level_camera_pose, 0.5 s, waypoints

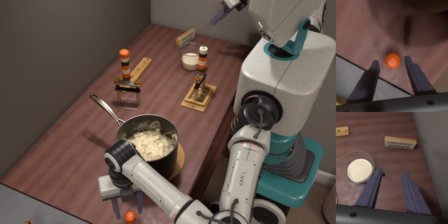R 216 729 1331, -41 83 38, 67 0 74, 40. L -110 897 512, 0 100 1, 96 0 28, 52. Base. Camera 941, 0 69 72, 100 0 0
R554682583459583538567500574040 L472724378500600501596500528052 B500500500

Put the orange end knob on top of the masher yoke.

L473732378
